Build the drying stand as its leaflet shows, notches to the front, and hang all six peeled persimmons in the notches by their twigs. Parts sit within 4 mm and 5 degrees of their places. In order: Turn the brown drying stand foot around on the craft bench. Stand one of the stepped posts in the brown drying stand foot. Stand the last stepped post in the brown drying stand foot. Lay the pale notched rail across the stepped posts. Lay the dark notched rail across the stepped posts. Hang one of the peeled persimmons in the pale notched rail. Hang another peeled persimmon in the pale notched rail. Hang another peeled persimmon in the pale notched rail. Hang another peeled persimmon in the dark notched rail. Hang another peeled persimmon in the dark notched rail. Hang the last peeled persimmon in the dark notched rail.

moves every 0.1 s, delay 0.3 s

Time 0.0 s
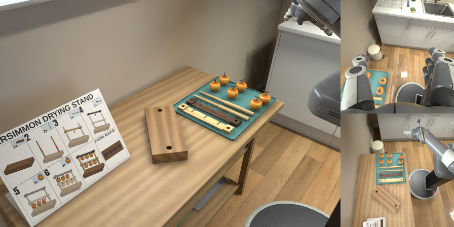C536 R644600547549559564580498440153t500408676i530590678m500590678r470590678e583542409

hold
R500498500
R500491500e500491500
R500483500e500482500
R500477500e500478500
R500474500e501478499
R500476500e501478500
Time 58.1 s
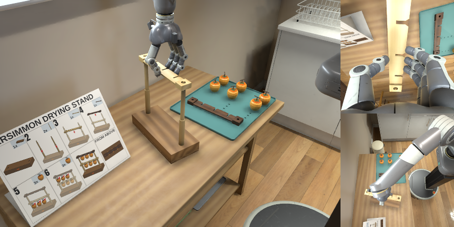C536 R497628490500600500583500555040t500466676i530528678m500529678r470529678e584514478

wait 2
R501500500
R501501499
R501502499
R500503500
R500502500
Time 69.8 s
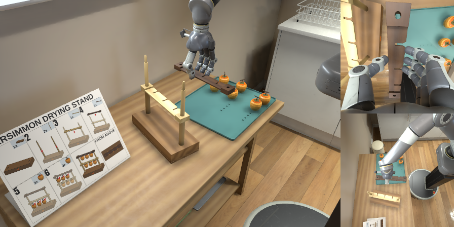C536 R525638514500600501575499566040t500465676i530527678m500527678r470525678e598506492

R462470483500504500500e485507489
R461472482500503500500
R462475483500503500500
R465480485500503500500
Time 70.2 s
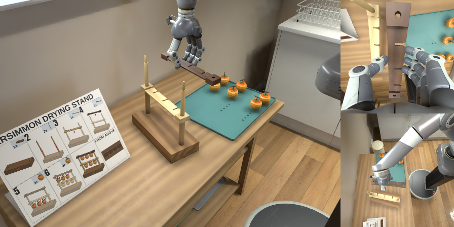C536 R511625508500600501579500562040t500465676i530527678m500527678r470525678e593507486

R472491489500502500500
R482503493500501500500
R491511497
R497512499
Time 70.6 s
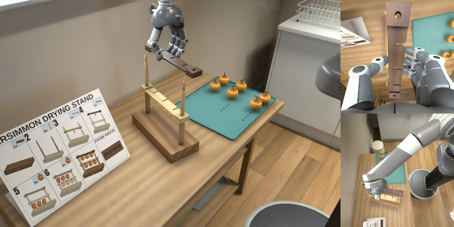C536 R495615500501600501581499558040t500465676i530527678m500527678r470525678e585514481

R499507500
R500502500
hold
hold
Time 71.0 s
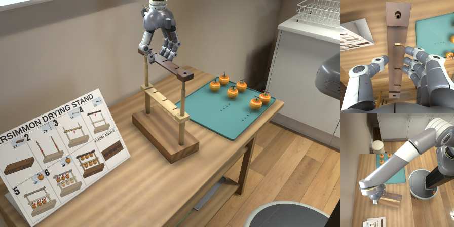C536 R491619499501600501582499558040t500465676i530527678m500527678r470525678e582517481

hold
R500503502500501500500
R499506503500502500500
R499508502
R500508501
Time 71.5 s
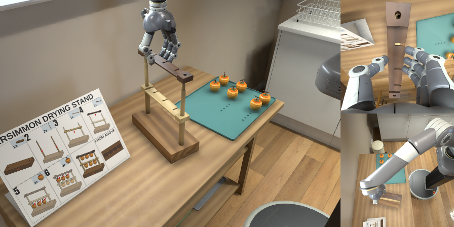C536 R491619499501600501582499558040t500465676i530527678m500527678r470525678e582517481

R501508500
R501508500
R500509500
R500510500
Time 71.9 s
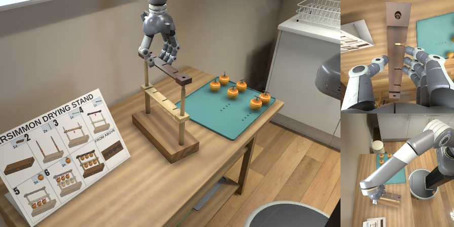C536 R491623500501600501583499556040t500465676i530527678m500527678r470525678e581519482

R500510500
R501509500
R501505500
R500501500
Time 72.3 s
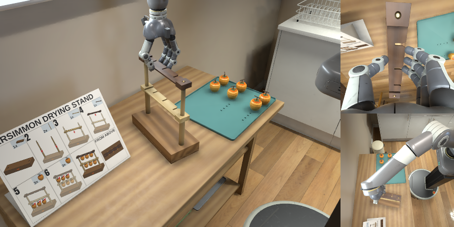C536 R491628500501600501583499556040t500465676i530527678m500527678r470525678e580521482

hold
hold
Rt500509499i500499500m500497500r500500501
Rt500494505i500522505m500513505r500525505
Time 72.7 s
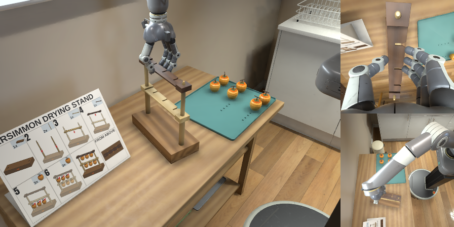C536 R491629500501600501583499556040t500465676i530527678m500527678r470525678e579521482

Rt500468507i500557502m500532505r500561501
Rt500451502i500583485m500551501r500588482
Rt500452497i500566481m500550496r500573475
Ri500536483
Ri500516489m500515496r500517488
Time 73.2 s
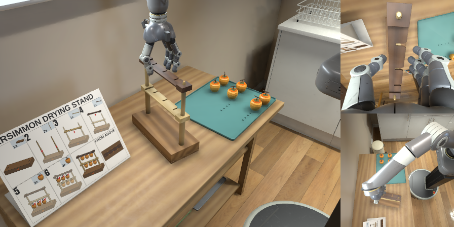C536 R491629500501600501583499556111t500433682i530593677m500567683r470595675e579521482

R500500500t500492497i500513490m500505498r500507495
Rt500493497r500504497
Rt500496498
R501493501
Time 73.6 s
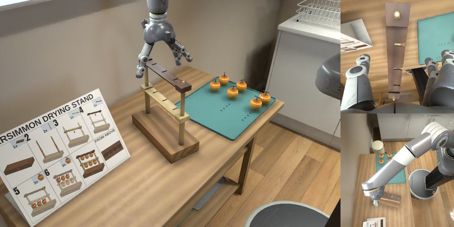C536 R491629500501600501583499556153t500411678i530619662m500589679r470623658e579521482

R502482502
R511478509499498502500t500508500m500492500e516482508
R526483521498495504500t500512500m500488500r500501499e528474518
R537492531497493505500t500511500m500489500e535473523
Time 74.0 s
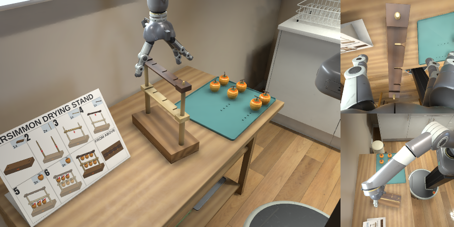C536 R491626500500600501583499556153t500408676i530625657m500590678r470624658e581519482

R541502534497492506500t500509499m500489499e536478526
R542510534497492506500t500507500m500489500
R542512533498492506500t500507500m500489500
R543513533499492507500t500507500m500488500
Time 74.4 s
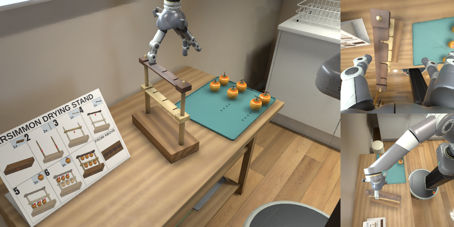C536 R505622512493600497576507564133t500420676i530625657m500576678r470623659e595508491

R544514532499491508500t500507500m500489500
R544515531500491508500t500507500m500489500
R543516530502491508500t500508499m500488500e540496526
R543517529503491509500t500508499m500488500
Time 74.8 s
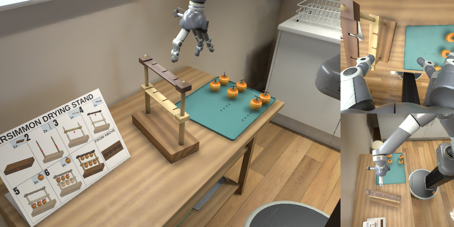C536 R523628526483598494566516574110t500429677i530625657m500562678r470623659e611503501

R544519529504491509500t500509500m500489500
R544521528505492509500t500509500m500495500
R542521527506492509500t500510500m500496500
R542522527507492509500t500510500
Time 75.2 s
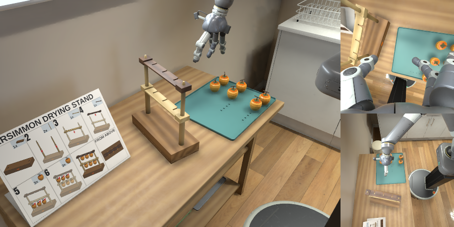C536 R542636539471595495552520583088t500437676i530625657m500548678r470623659e628502513

R542524528509492509500t500509500
R542525527510492508500t500500499m500497500
R541526526511492508500t500503500i500498502m500492499r500500499
R540526525511493507500t500501500i500499500m500499500r500502498
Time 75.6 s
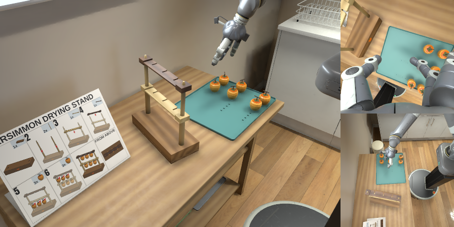C536 R561646552458591501538516591074t500448676i530625657m500545678r470623659e648508523

R541527526512494506500t500506500i500499501m500495499r500501499
R541528526513494505500i500502498m500504500r500503497
R540528525514495504500m500504500r500505496
R540528525514496504500i500503497
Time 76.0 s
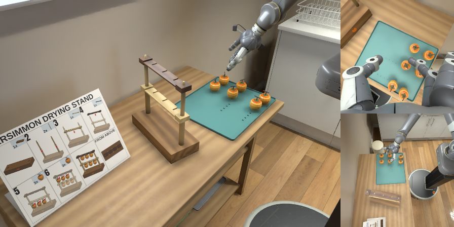C536 R578657564448585511525503597068t500450676i530622660m500541678r470621661e668520531

R539528524515496503500e538534504
R537528523514496502500e532531502
R532527519512497501500i500503497e524530502
R522525514509498501500e515527503
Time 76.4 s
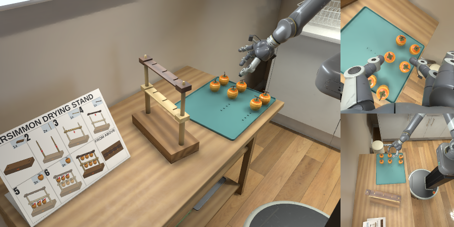C536 R596669575442578525518483597068t500453676i530623659m500544678r470623659e687534535

R512523509505499500500e506522504
R503522505502500500500e498519506
R499521504e494518507
R497520502e493517507
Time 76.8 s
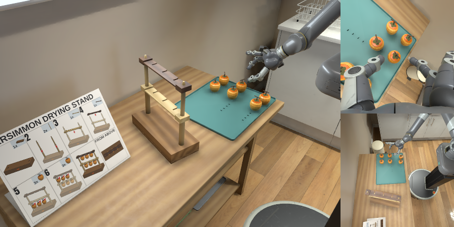C536 R606682582440573532514470594068t500453676i530622659m500544678r470623658e695547536

R497519501e494516506
R498514501
hold
R500501500
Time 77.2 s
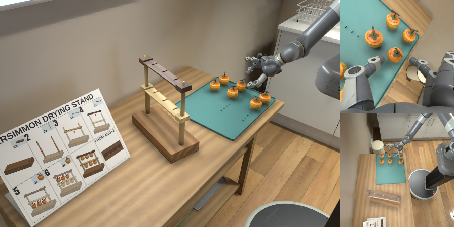C536 R605690583440573533514470594068t500453676i530622659m500544678r470623658e693555538

hold
hold
hold
R495508502
R490516504
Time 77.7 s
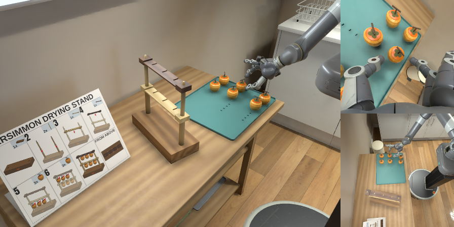C536 R605691583440573533514469594068t500453676i530622659m500544678r470623658e693556539

R490517505
R493514504
R494511503
R495510502
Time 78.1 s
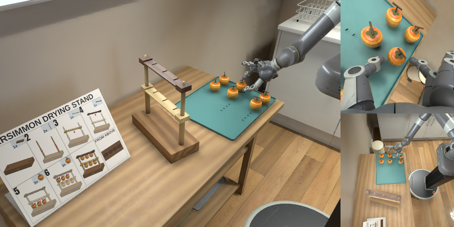C536 R602697585440573533514470594068t500453676i530622659m500544678r470623658e690562541

R497506502501500499500
hold
R500500500
hold
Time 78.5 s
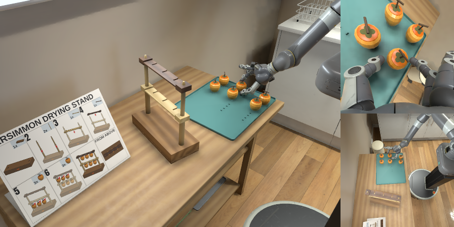C536 R600701586440573533514469594068t500453676i530622659m500544678r470623658e687566542

Rt500504500i500503498m500496500r500501499
Rt500505500m500495500
hold
Rt500505500m500495500r500502498
Rt500505500m500495500
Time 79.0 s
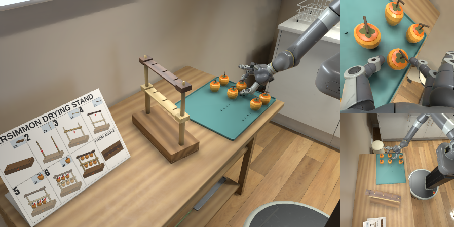C536 R599701586440573533514469594065t500455676i530623658m500543678r470623659e687565542

Rt500505500m500495500
Rt500505500m500495500
Rt500501500m500501500
Rt500502499i500499501m500496499r500502498
